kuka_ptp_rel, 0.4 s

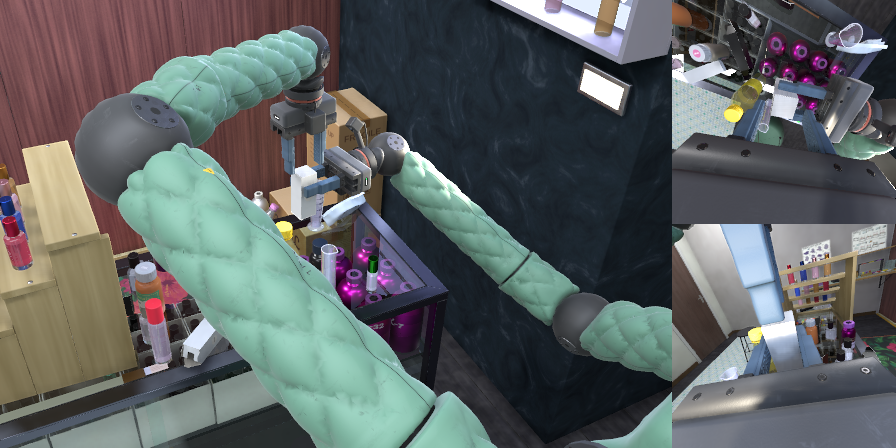R joints 51 10 -29 78 114 -73 -61, 886 91 219, -17 98 0, 98 17 0, 34. L joints 119 24 -119 82 118 -79 59, 886 88 271, 0 0 -100, 18 -98 0, 54. Torso joints 564. Base. Camera -106 534 916, 72 -37 -59, -45 -89 2

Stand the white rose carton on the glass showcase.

R: GRIP(29.2)
L: PTP_REL {A1 -0.19, A2 0.07, A3 -0.04, A4 0.13, A5 -0.18, A6 0.19, A7 0.06}
